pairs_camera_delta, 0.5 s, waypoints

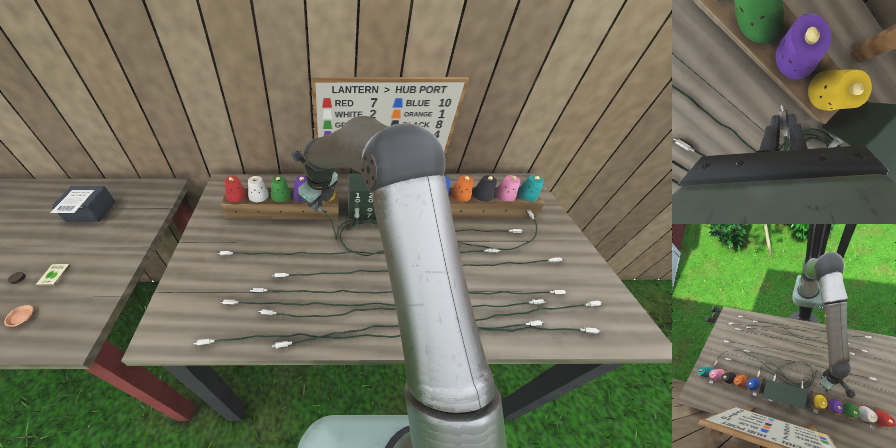R -58 -58 888, -10 48 87, 65 -63 42, 12. Base. Head 0 46. Camera 704, 0 -70 -72

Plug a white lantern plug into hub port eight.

position x=+163 y=+11 z=+6 rotation rx=-3.6 ry=+20.9 rz=+27.1 grip=-12 | base forward=+0 left=+0 turn_left=+0.0
